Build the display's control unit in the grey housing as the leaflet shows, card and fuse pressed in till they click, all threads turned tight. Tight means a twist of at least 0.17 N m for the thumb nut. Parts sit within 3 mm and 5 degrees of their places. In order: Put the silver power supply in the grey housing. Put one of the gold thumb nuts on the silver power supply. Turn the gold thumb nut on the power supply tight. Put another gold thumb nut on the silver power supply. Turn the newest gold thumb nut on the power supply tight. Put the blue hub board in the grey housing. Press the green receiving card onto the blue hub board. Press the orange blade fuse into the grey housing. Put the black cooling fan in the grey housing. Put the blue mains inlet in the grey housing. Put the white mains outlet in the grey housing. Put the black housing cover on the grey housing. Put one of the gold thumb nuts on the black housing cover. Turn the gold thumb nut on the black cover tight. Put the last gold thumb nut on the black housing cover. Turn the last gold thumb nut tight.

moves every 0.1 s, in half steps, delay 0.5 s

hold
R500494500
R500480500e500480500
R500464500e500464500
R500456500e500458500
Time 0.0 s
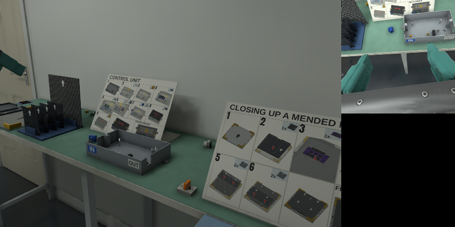C517 R387522430538560571589498455094e325549352

R500462500e498462500
R500474500e498474500
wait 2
R507516520494512504468
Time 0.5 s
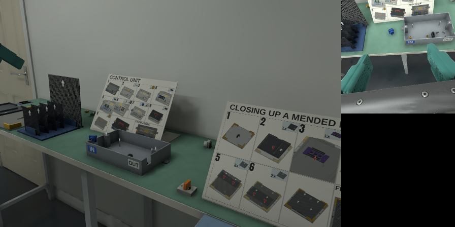C517 R387516430538560571589498455094e325545352

R513534542486526508500
R520550557478540515500
R522558559475554521500
R520560559475560527500
R518556557479562529500
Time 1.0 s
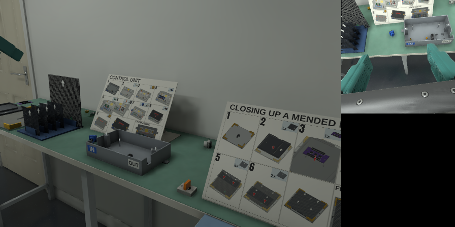C517 R388512430538560570589498454094e325539352

R516556560481560531500
R514556562485556530500
R512546554491544524500
R509532540494528514500
R505516522496514506500
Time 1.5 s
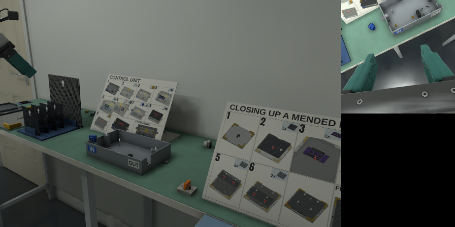C517 R393527446548580536560499420070e337518353

hold
hold
hold
hold
B501503500
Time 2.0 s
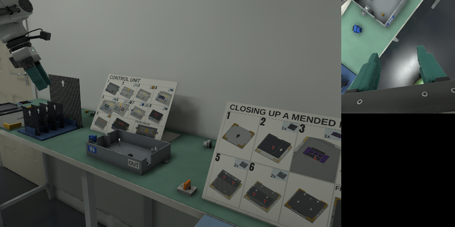C517 R396539460539592509525499403062e363499372

B503510500
B504516500
B506522501
B508529501
B510535501
B511541502
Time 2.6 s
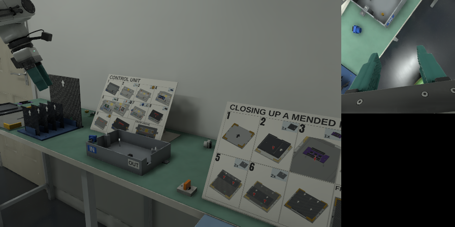C517 R396539460538592508524499403062e364499375

B512546501
B514550501
B515555502
B516559502
B517562502
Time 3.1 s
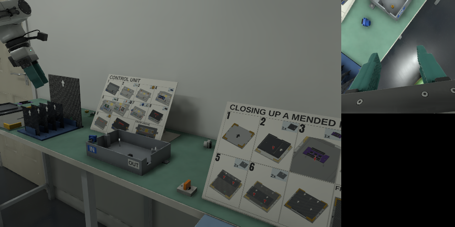C517 R386539472538592509524499403062e354499386

R500500500 B518564502
B518566502
B518567502
B519567502
B519567503
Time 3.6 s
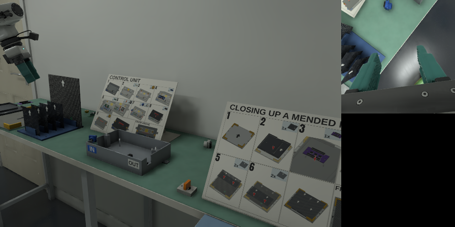C517 R366539497538592509525499403062e335499410

B518567503
B517565502
B517562502
B517559502
B515556502
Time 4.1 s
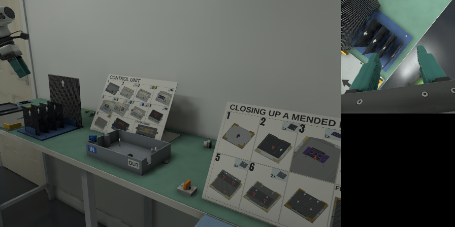C517 R341539527538592509526499403062e310499441

B514552501
B513547501
B512542502
B510536501
B508530501
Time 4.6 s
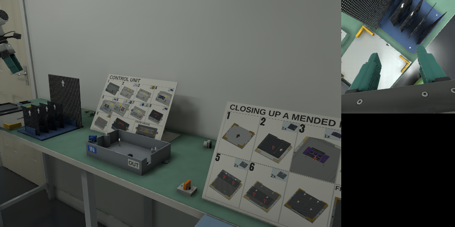C517 R316539557538592509527499404062e286499470

B507524501
B505518500
B503511500
hold
hold
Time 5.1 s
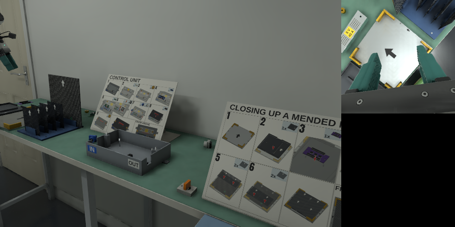C517 R298539578538592510527499404062e269499491

hold
hold
hold
R505518524500506500500
R512540550500514500500
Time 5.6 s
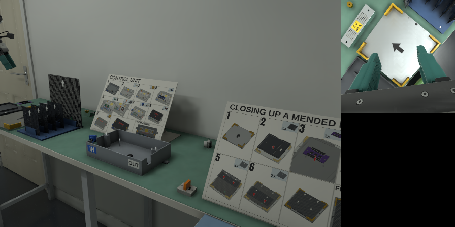C517 R293539584538592510527499404062e263499498

R518558569502524498500
R522564577504532498500
R523570583506536500500
R521570583506540500500
R521570581506544500500
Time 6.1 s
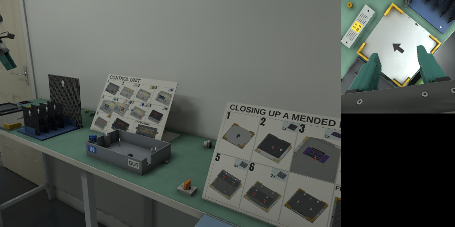C517 R293541586538592509526499403062e265499499

R521570581506544498500
R521572581502544498500
R521570581498542498500
R521570581494540498500
R518566577492536498500
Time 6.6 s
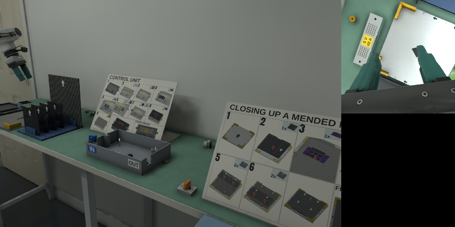C517 R299559607540592500496502400062e280505524

R514556564494524498500
R511540546496514498500
R507520524
R502506508500502498500
hold
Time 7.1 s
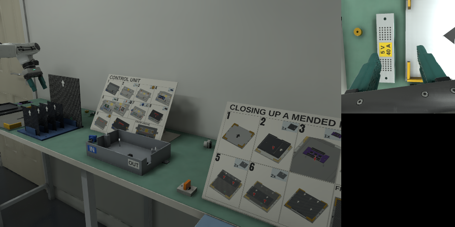C517 R305578629538591484457502410062e286517556

hold
hold
hold
R500498500
R500496500
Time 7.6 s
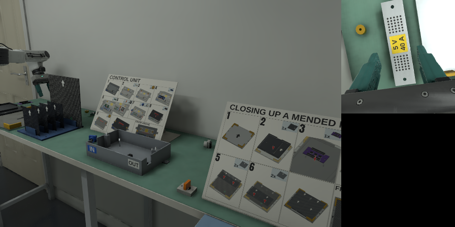C517 R307587640536590475445499416062e285522572

R500496502
hold
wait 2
R514522488502500502500
R527546479
R529562479
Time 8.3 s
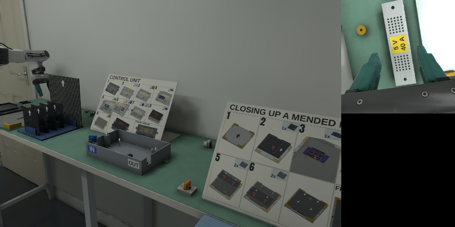C517 R307587640537590476445500416062e285522572

R520568485502498500500
R512562490
R504550494
R500536500
R500524500
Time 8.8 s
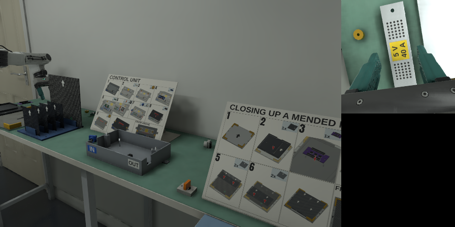C517 R311593637536590476445500417062e285524570

R500510500500500500500
hold
hold
R500500500500500500460
R500500500500500500460
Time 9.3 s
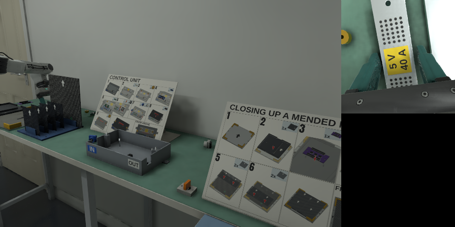C517 R313607635536591477446500416062e283532569

R500500500500500500460
hold
R500498500500500500460
R500498500500500500490
R500498500500500500490
R500498500500500500490
hold
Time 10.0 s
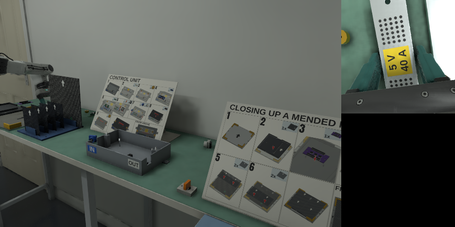C517 R313608635536591477446500416056e283533569

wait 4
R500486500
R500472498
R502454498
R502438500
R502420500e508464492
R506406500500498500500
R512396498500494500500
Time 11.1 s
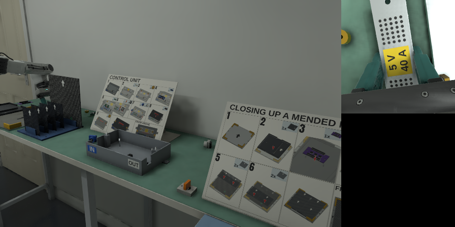C517 R313607635536591477446500416050e283532569

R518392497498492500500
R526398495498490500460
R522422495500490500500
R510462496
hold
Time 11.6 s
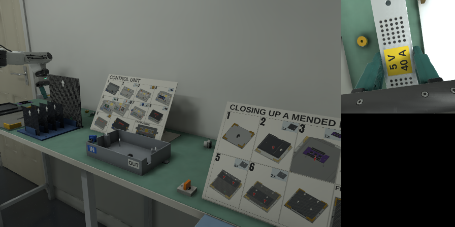C517 R314587635536591478447501415046e285523567

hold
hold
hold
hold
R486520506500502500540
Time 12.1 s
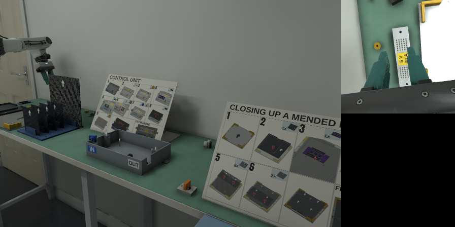C517 R319568634537591480453500412028e286511564

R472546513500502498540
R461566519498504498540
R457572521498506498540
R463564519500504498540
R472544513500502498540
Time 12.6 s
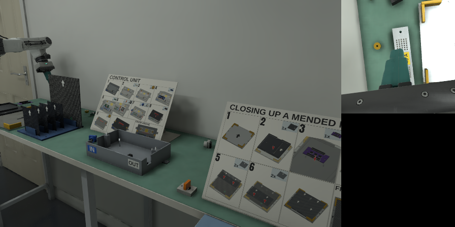C517 R319568634537591480452500412000e286511564

R486522506500500498537
R494506502500500500500
hold
R500500500
R500500500
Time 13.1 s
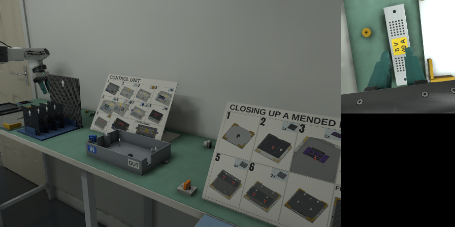C517 R309585639538590478449500414030e285519570

hold
hold
hold
hold
hold
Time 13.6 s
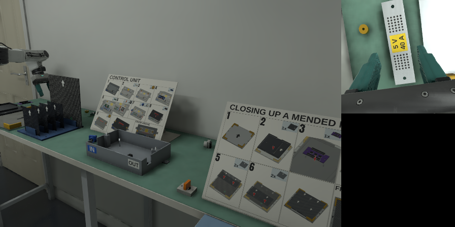C517 R308587640538590477449500414063e285521571

R500500498
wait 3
R516522491
R531544483500500502500
R533562481502500502500
R526566485502500502500
R514562490
R506552496
R502536500
R500522500
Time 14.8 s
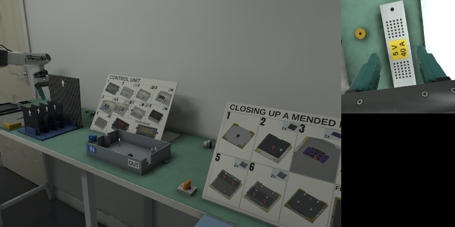C517 R312593637538590478449500414063e285524570

R500510500
hold
hold
R500498500502500500460
R500498500500500500460
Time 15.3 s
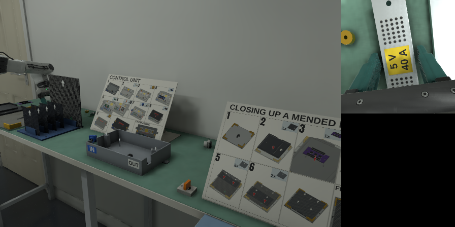C517 R315607636537590478449500414063e283532569

R500500498500500500460
hold
hold
R498498500500500500460
R498500500500500500460
